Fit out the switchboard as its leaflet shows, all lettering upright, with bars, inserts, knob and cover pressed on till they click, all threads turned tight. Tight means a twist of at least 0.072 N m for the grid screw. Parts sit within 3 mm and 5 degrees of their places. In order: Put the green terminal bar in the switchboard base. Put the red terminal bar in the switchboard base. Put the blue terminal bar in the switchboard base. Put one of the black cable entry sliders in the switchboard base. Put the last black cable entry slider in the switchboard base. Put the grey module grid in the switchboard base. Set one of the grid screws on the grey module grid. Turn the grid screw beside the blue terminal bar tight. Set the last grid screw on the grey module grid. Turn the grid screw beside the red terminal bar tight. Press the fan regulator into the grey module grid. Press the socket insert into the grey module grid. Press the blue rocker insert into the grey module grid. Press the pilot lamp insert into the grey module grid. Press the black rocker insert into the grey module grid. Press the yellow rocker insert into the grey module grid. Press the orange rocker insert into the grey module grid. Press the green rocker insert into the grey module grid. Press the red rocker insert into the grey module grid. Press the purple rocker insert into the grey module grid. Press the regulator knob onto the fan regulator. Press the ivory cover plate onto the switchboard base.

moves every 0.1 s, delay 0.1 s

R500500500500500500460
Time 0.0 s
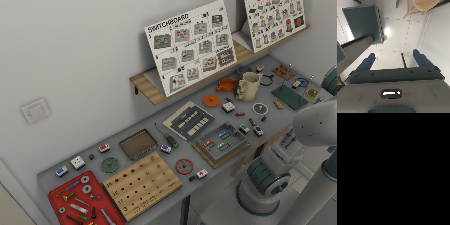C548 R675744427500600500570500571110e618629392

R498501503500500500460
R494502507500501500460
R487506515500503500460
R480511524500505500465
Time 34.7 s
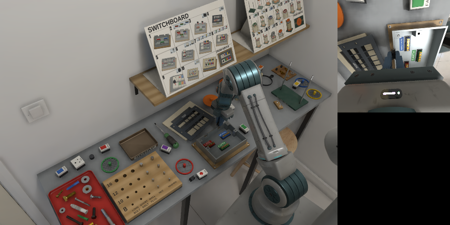C548 R565778484500600501559500419010e559653426

hold
R501502500
R502503499
R501504499
R500504499
R500505499
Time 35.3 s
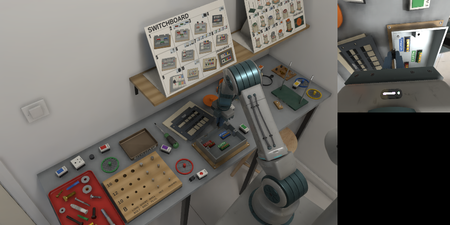C548 R565780484501600501559500419010e560653427

R500505500
R500504500
R500502500
hold
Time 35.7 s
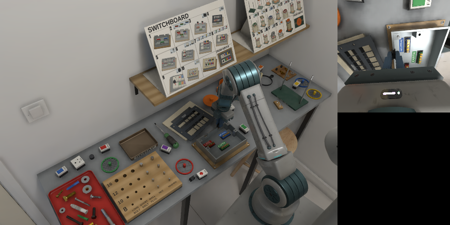C548 R565781484501600501559500419010e559654428

hold
R500502500
R500505500
R500509500
R500511500
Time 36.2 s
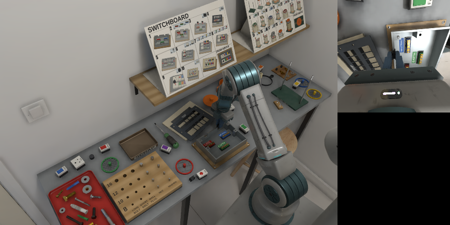C548 R565783484501600501559500419010e559655428

R500510500
R500507500500500500510
R500503500500500500506
hold
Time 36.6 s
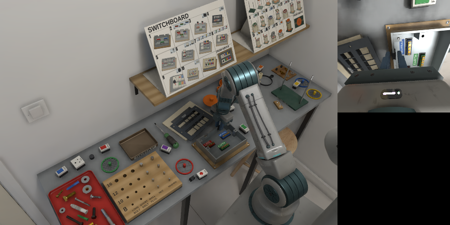C548 R565786484501600501559500419020e559657430

hold
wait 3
R500493500
R500487499
R497485494
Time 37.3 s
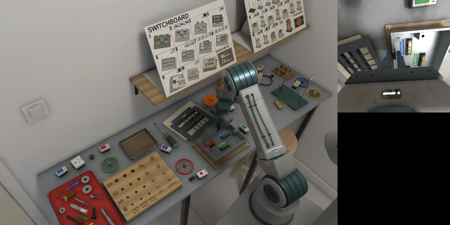C548 R565786484501600501559500419016e559657430

R493487485
R485489470
R478492456500500500504
R472495446
